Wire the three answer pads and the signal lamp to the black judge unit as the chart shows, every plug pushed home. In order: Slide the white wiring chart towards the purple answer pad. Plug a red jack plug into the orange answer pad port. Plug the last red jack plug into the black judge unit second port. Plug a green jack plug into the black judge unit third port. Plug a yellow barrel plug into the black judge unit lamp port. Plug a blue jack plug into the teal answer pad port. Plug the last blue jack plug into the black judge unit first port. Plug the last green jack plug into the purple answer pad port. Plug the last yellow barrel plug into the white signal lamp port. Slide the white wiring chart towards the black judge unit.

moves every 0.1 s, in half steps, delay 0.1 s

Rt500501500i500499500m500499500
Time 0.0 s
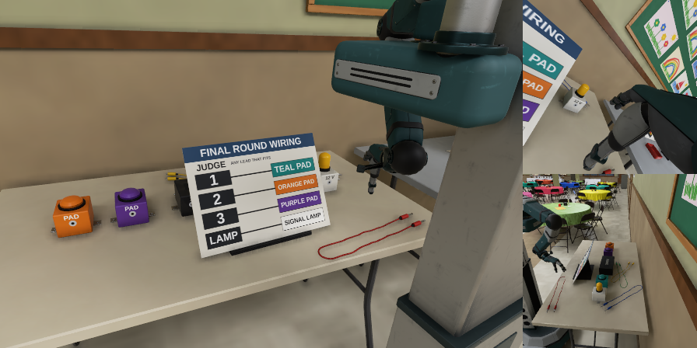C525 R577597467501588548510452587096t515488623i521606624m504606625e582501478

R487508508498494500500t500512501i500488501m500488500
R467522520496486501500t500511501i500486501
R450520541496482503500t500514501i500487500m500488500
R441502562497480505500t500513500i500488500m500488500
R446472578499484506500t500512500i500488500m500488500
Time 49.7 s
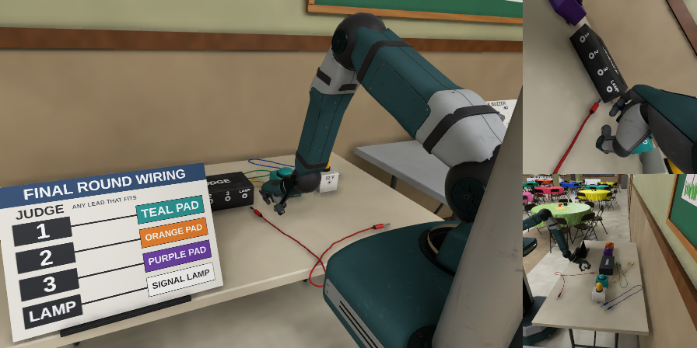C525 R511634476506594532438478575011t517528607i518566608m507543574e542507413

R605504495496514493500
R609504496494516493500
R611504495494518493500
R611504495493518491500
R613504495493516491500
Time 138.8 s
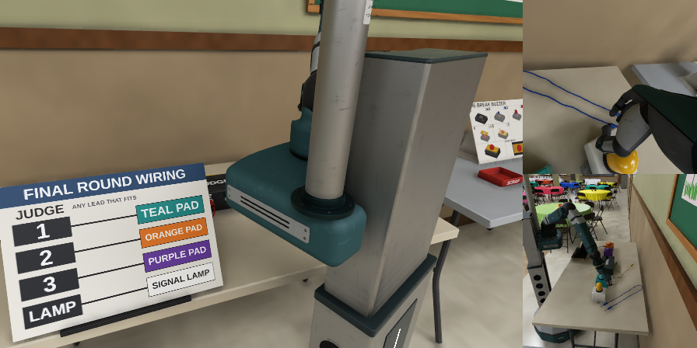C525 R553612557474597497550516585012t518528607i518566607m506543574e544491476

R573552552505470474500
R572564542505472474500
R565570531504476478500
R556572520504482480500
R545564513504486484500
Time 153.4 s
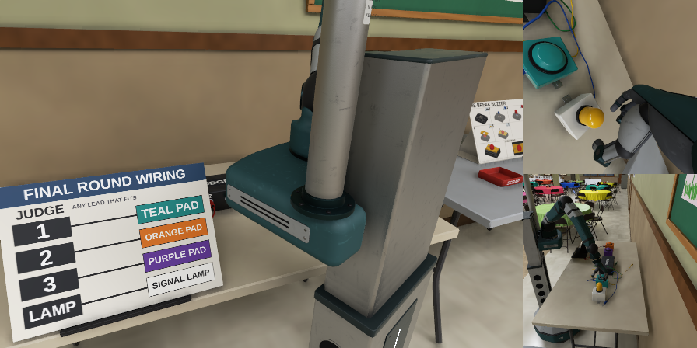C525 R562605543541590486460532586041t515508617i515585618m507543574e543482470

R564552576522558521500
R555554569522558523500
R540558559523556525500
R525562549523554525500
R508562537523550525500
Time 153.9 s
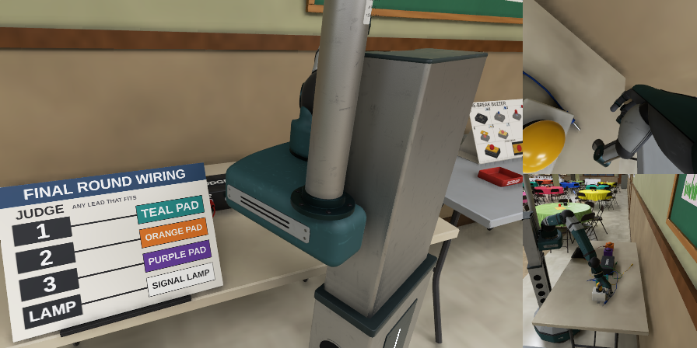C525 R577619562515598487506512599041t515508617i515585618m507543574e552502479

R495558526521544525500
R486550515520538522500
R485542510516530518500
R489526505509516511500
hold
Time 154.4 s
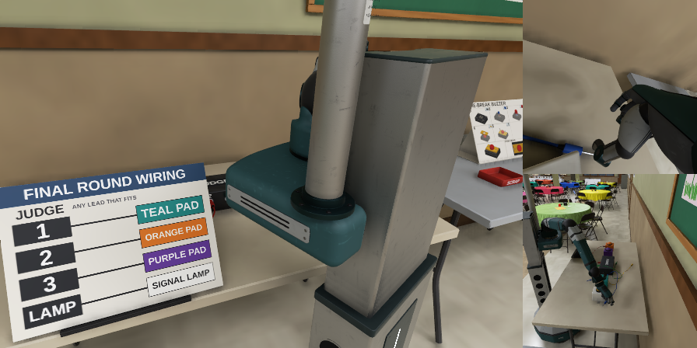C525 R575632569491600503541501591041t515508617i515585618m507543574e554515482

hold
hold
R500502500t500495506i500511507
R500506500t499481506i500518506
R500508500t495483504
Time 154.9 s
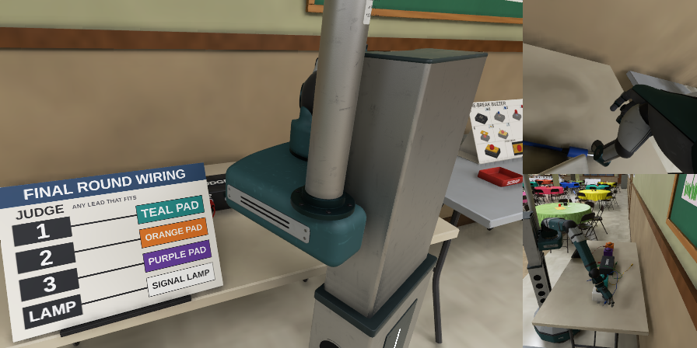C525 R575634569490599504543501590049t516504621i515593623m507543574e554516482

R500508500t501488501i500508500
R500510498t501495499i500504499
R498512498t502498500
R498512498502500500500i500501500
R500512500
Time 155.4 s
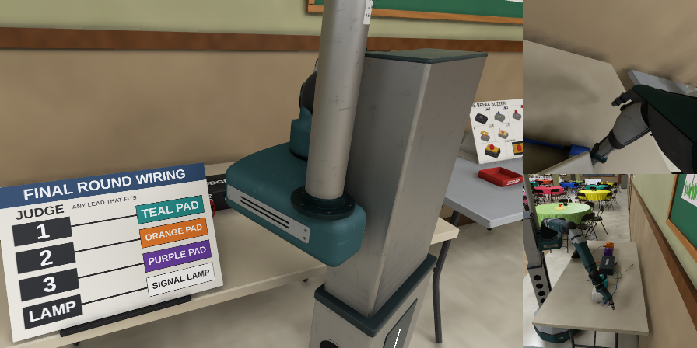C525 R575636569490599504543500590072t515488623i515606623m507543574e554518483

R500512498
R500510498
R500508498
R500506500
R500508500
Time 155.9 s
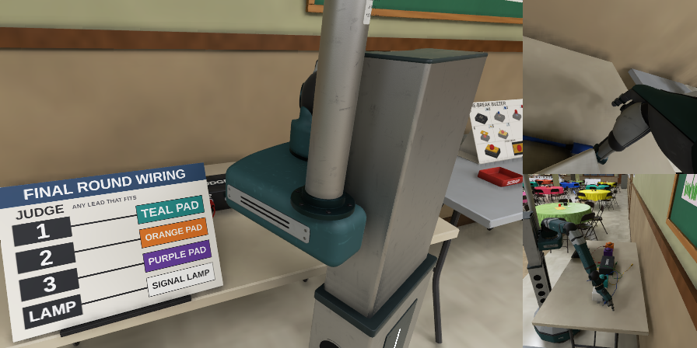C525 R575639569490599505543500590072t515488623i515606624m507543574e554521483

R500512500
R500514500
R500514500
R500514500
R500514500
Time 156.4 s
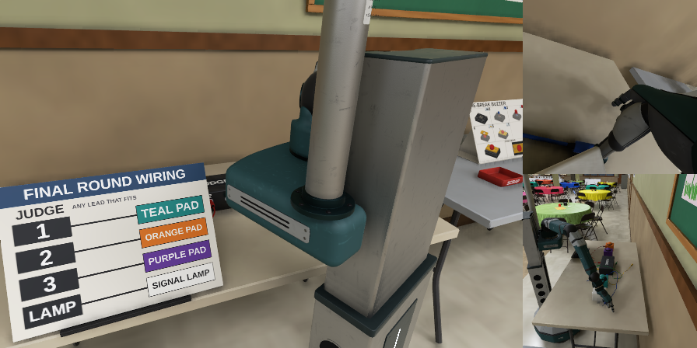C525 R575642569490599505543500590072t515488623i515606624m507543574e554523483

hold
hold
hold
hold
R498500502t500505502i500495502
R496500502500498500500t500511502i500489502
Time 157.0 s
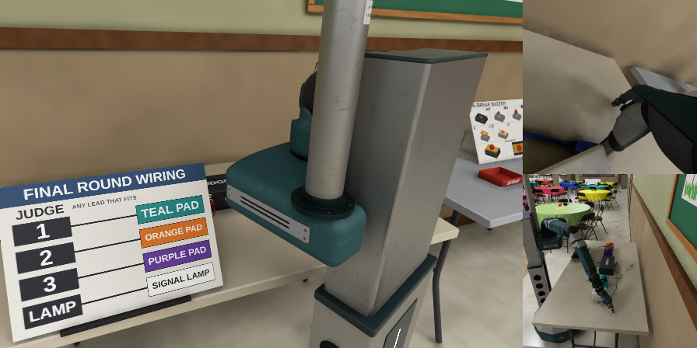C525 R575643569490599505543500590071t515488623i515606624m507543574e554525483

R493500505t500511501i500489501
R491500507498496498500t500511499i500488497
R491500509498496498500t500510495i500490493
R491500511498496498500
R488500513498494498500t500505495i500498497
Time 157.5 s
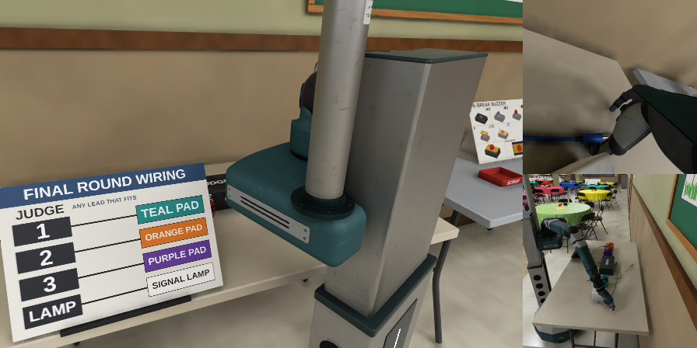C525 R573643571491599504540500592044t515505622i515586621m507543574e553526484

R488500513498490496500t501511501i501490500m500500499
R488500515499486492500t500500499i500500499m499500500
R486500517497484490500t500498498
R486500515497484490500t499496497m500500501
R487502513497484490500t500498498
